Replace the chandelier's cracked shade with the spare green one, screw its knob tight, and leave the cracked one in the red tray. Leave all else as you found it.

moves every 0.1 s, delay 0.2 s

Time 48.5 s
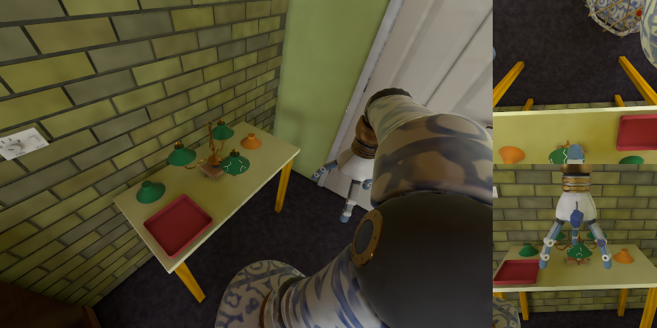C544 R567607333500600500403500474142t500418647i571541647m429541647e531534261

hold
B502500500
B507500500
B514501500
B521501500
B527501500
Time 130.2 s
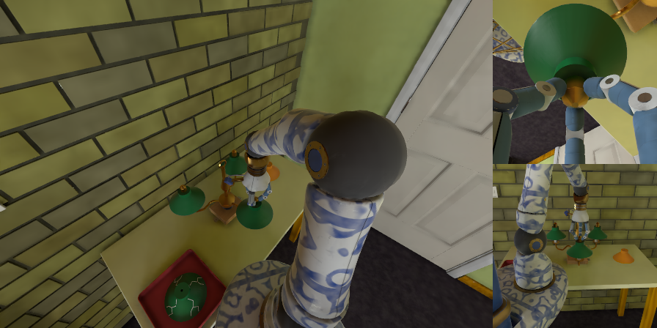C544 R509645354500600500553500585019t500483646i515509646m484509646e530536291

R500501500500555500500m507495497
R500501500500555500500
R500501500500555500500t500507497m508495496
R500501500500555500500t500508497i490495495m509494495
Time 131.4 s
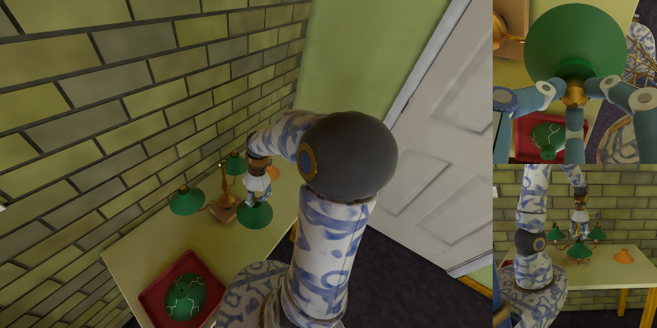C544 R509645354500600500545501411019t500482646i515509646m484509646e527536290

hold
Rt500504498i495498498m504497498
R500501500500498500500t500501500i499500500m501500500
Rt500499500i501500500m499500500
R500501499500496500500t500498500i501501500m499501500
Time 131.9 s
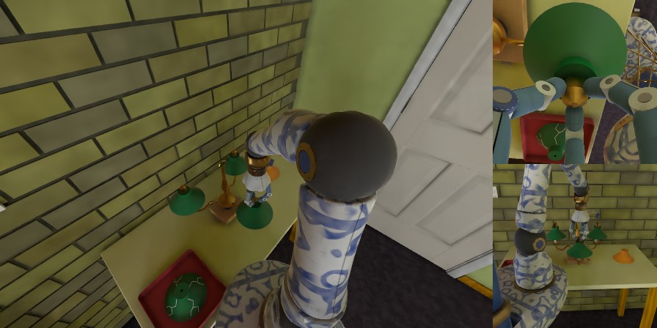C544 R509645354500600500543500410020t500482646i516509646m484509646e527536290

R500501499500485500500t500498500i502501500m498501500
R500500500500472500500t500497500i502501500m497502500
R500500500500459500500t500492500i507504500m493504500
R500500500500450500500
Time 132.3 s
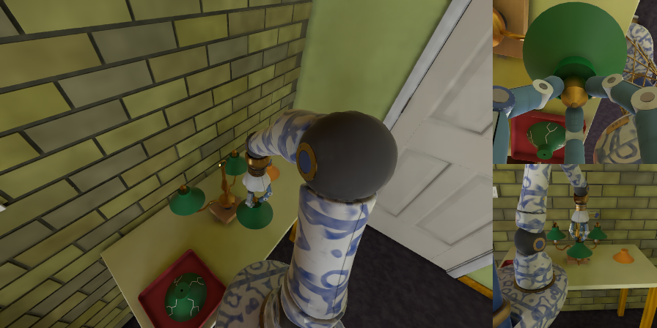C544 R509645354500600500561500421025t500479647i518510646m482510646e527536290

R500500500500445500500
R500500500500445500500e506500501
R500500500500444500500
R501499500500445500500
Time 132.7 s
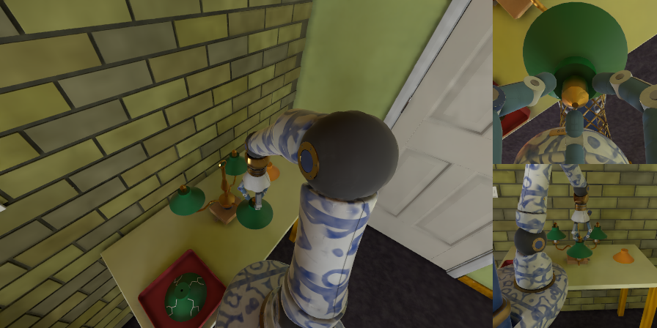C544 R509645354500600500599500483039t500472647i524514646m476513646e529536290

R500499500500445501500
R500500500500445501500m500501500
R500500500500445500500
R500500500500445500500
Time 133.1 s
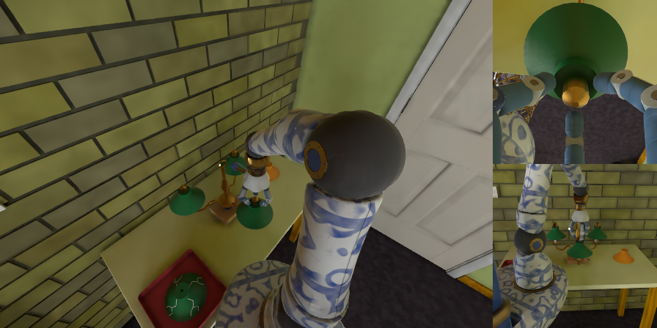C544 R509645354500600500581500559040t500472647i524514646m476514646e530536291

R500499500500445500500
R500500501500444500500
R500500501500445500500
R500500500500445500500
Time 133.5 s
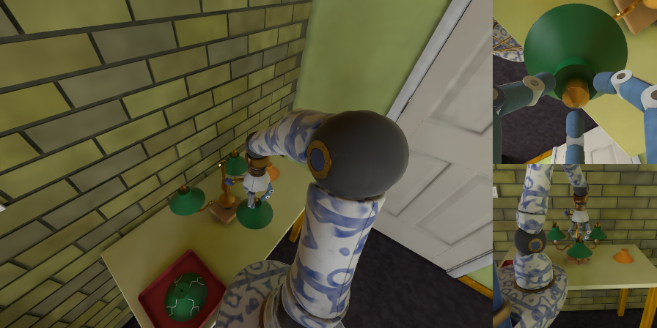C544 R509645354500600500524500597040t500472647i524514646m476514646e530536291

R500499499500445500500
R500499500500446500500e507501502
R500500500500445500500
R501500500500445500500
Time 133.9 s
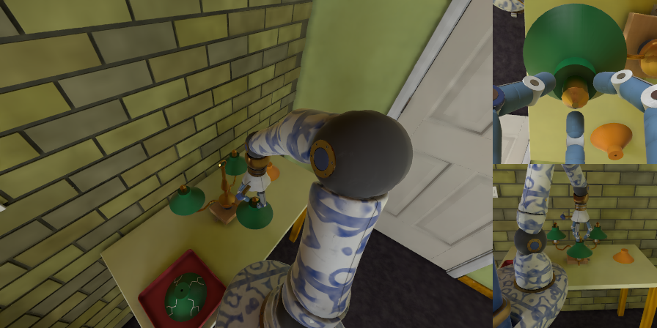C544 R509645354500600500439500580040t500472647i524514646m476514646e532536291

R500500500500444500500
R500500500500444500500
R500500500500445500500
R500499500500446500500
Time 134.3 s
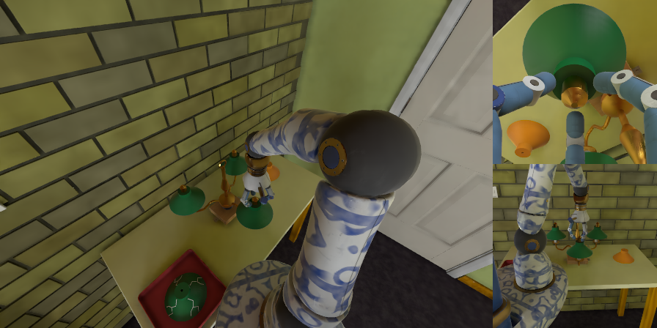C544 R509645354500600500401500512040t500472647i524514646m476514646e535537292

R500499500500446500500
R500500500500445500500e510502504
R500500500500444500500
R500500500500445500500
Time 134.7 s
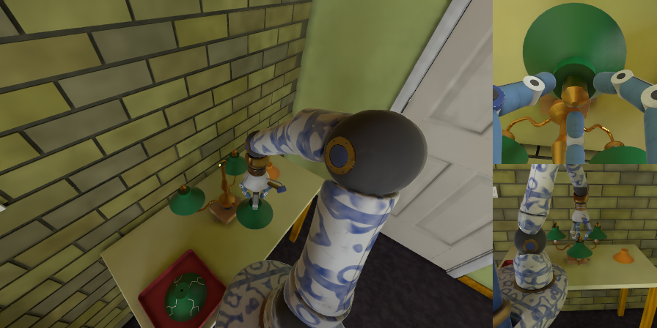C544 R509645354500600500421500438040t500472647i524514646m476514646e537537293

R500500500500446500500
R500499500500447500500
R500499500500453500500
R500500500500463500500
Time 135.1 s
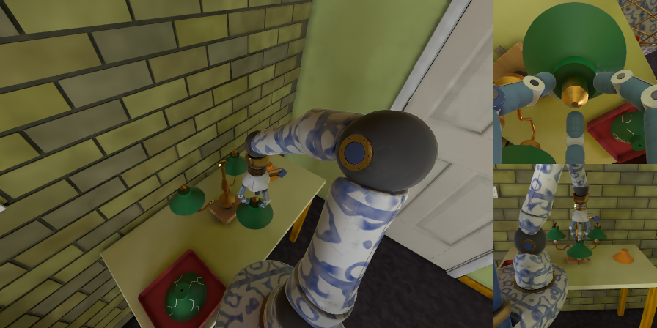C544 R509645354500600500488500401040t500472647i524514646m476514646e542538295

R500500500500480501500
R500500500500493500500
R500500499500499500500
hold
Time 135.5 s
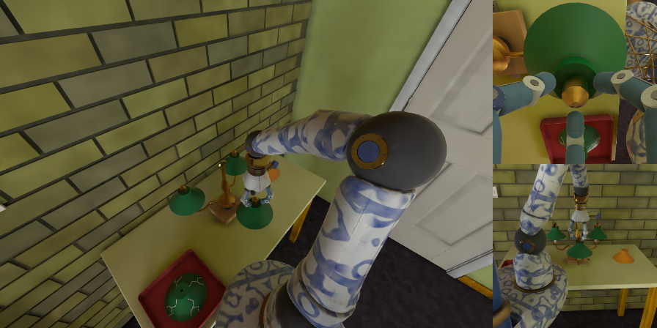C544 R509645354500600500523500403040t500472647i524514646m476514646e545539296

hold
Rt500503500i498499500m501499500
Rt500508500i493496500m506496500
Rt500503499i496498499m503498499
